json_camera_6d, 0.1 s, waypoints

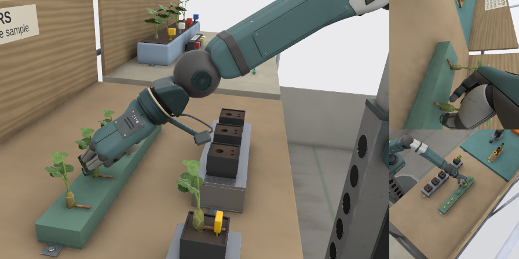R -167 64 614, -52 52 68, -64 29 -71, 14, tips 15 26 124, 16 67 125, 6 44 74. Base. Camera 1199, 5 -91 -41
{"arm": {"position": [-0.167, 0.064, 0.614], "rotation": [0.566, 0.804, -0.182, -0.640, 0.289, -0.712], "gripper": 0.014, "thumb": [0.015, 0.026, 0.124], "index": [0.016, 0.067, 0.125], "middle": [0.006, 0.044, 0.074]}, "base": [0.000, 0.000, 0.000]}

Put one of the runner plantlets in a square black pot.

{"arm": {"position": [-0.171, 0.067, 0.618], "rotation": [0.569, 0.803, -0.177, -0.633, 0.291, -0.717], "gripper": 0.014, "thumb": [0.015, 0.026, 0.124], "index": [0.016, 0.067, 0.125], "middle": [0.006, 0.044, 0.075]}, "base": [0.000, 0.000, 0.000]}
